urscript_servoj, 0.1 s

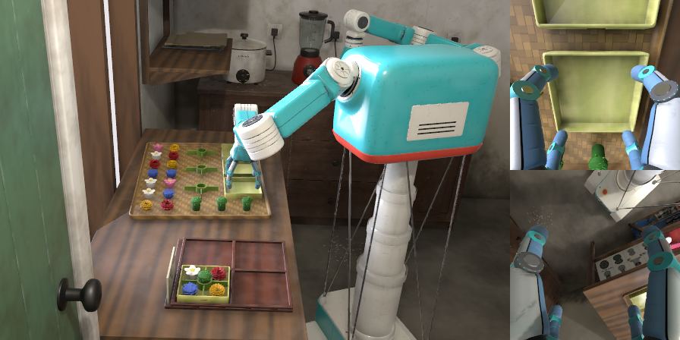R joints 91 19 -58 98 92 -105 7, 353 21 281, 0 0 -100, 0 100 0, 126, tips 0 -73 123, 72 0 123, 0 72 123, -72 0 123. L joints -49 60 23 137 -119 83 -43, 140 483 48, 1 0 -100, 51 -86 1, 106, tips 0 59 123, 60 0 123, 0 -60 123, -60 0 123. Torso joints 473. Base. Camera -1272 978 792, 84 -32 -43, -33 -94 5
servoj([1.5804, 0.3375, -1.0050, 1.7145, 1.6144, -1.8329, 0.1171]) # right
rq_move(0) # right
set_thumb([0.000, -0.073, 0.123]) # right
set_index([0.072, 0.000, 0.123]) # right
set_middle([0.000, 0.072, 0.123]) # right
set_ring([-0.072, 0.000, 0.123]) # right
servoj([-0.8586, 1.0487, 0.4002, 2.3879, -2.0790, 1.4448, -0.7455]) # left
rq_move(40) # left
set_thumb([0.000, 0.059, 0.123]) # left
set_index([0.060, 0.000, 0.123]) # left
set_middle([0.000, -0.060, 0.123]) # left
set_ring([-0.060, 0.000, 0.123]) # left
set_torso([0.473])
set_base([0.000, 0.000, 0.0000])

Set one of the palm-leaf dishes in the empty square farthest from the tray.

servoj([1.5796, 0.3375, -1.0055, 1.7155, 1.6142, -1.8327, 0.1176]) # right
servoj([-0.8322, 1.0294, 0.3155, 2.3477, -2.1436, 1.4030, -0.7545]) # left
rq_move(44) # left
set_thumb([0.000, 0.063, 0.123]) # left
set_index([0.058, 0.000, 0.123]) # left
set_middle([0.000, -0.058, 0.123]) # left
set_ring([-0.058, 0.000, 0.123]) # left
set_base([0.000, 0.000, 0.0002])
